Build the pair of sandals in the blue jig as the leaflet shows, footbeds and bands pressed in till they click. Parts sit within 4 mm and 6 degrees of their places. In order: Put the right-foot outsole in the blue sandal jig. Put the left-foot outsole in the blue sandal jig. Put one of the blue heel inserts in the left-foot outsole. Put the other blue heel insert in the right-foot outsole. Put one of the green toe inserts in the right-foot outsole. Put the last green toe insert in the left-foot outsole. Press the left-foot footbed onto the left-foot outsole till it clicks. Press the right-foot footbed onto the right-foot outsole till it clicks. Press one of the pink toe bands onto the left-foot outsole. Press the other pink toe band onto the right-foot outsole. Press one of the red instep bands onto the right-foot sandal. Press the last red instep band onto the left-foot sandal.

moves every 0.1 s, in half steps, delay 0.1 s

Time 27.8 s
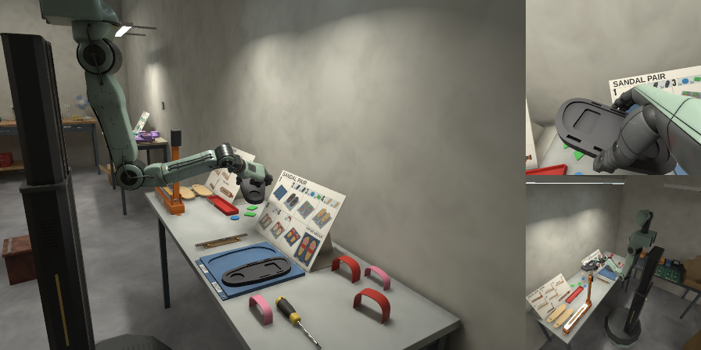C515 R493606598492572569599500512102t520497649i531618650m508619650r487552567e384583542

B513499436
B513499434
B513499433
B513499432
B513499431
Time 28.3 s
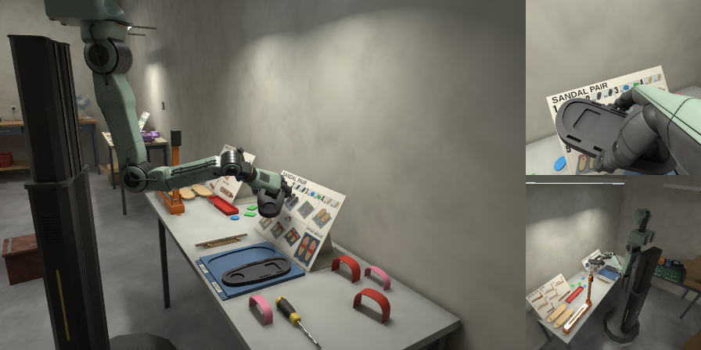C515 R511606562509572569599500487102t520497649i531618650m508619650r487552567e392583535

B514499430
R499498498 B514499430
B514499430
B513499430
R500500500 B513499430
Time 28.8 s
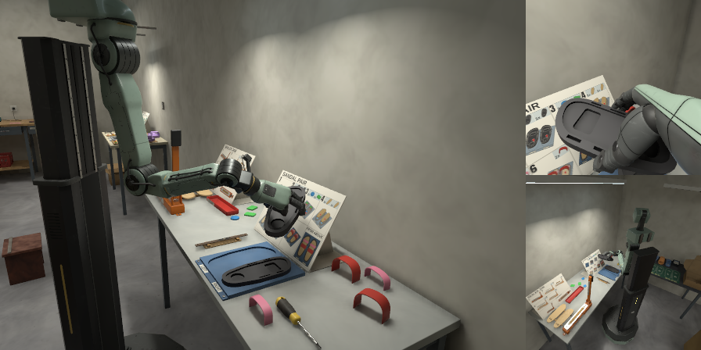C515 R521606519527572564592500461102t520497649i531618650m508619650r487552567e398583525

B513499431
B514499431
B513499432
B513499434
B513499435
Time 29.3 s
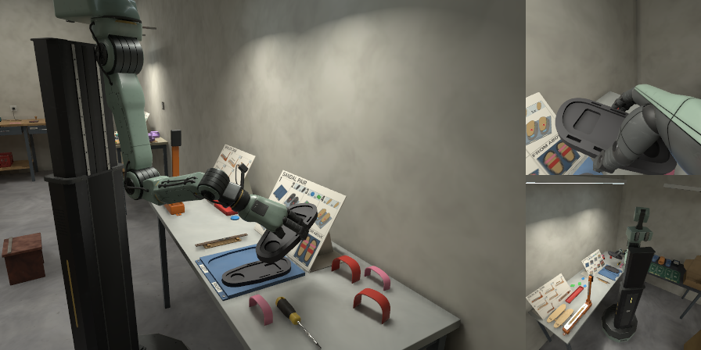C515 R517606471544572553577500436102t520497649i531618650m508619650r487552567e402583512

B512499437
B511499439
B512499440
Rt500528501m499486500 B512499442
B511499445
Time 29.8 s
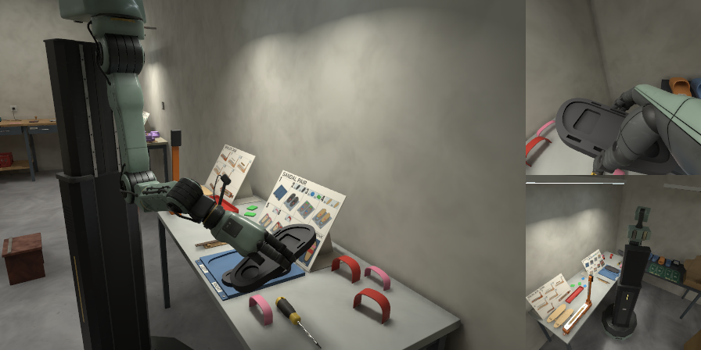C515 R504606434556572541559500419102t520497649i531618650m508619650r487552567e402583501

B510499448
B509499451
R501498502 B508499454
R501498502 B508499456
B508499459
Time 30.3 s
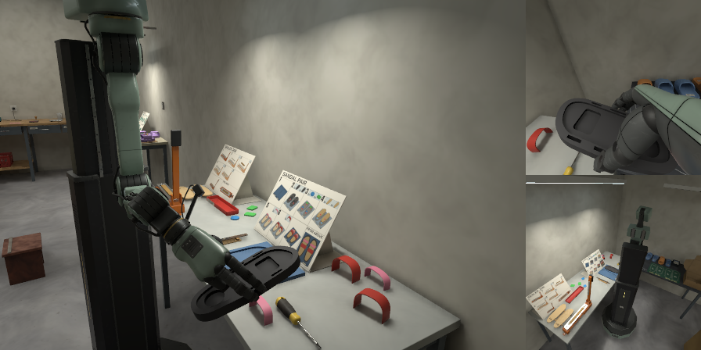C515 R489606410562572530544500410102t519497649i530618650m508619650r487552567e401583495

B507499463
B507499467
B506499470
R501500502 B505499474
B504499478
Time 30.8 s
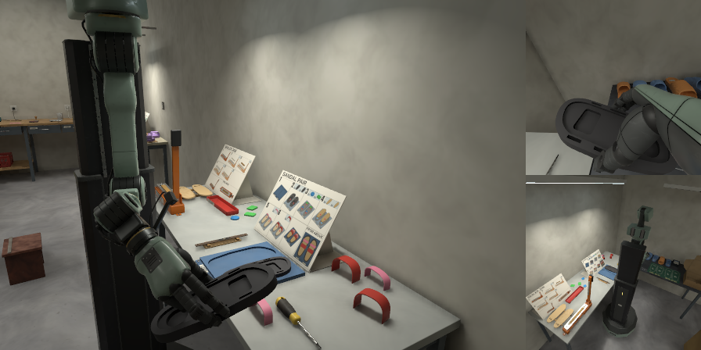C515 R475606393566572521531500405102t519497649i530618650m508619650r487552567e399583489

B503499481
B503499485
R501498502 B502499488
B501499493
B500499496
